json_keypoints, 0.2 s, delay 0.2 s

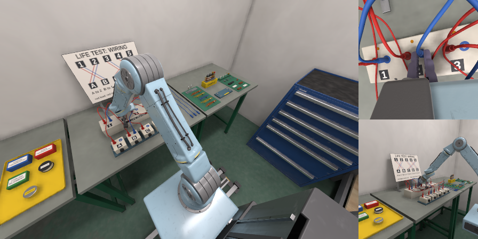R 668 103 947, 66 -1 -75, -1 -100 1, 11. Base. Camera 2 137 1497, 54 -40 -74, -60 -80 0
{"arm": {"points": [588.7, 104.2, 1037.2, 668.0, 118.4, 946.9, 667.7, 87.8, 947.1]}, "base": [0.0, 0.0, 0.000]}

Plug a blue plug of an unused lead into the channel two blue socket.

{"arm": {"points": [589.4, 103.9, 1025.8, 667.9, 113.0, 934.9, 667.8, 93.0, 935.0]}, "base": [0.0, -0.1, 0.000]}
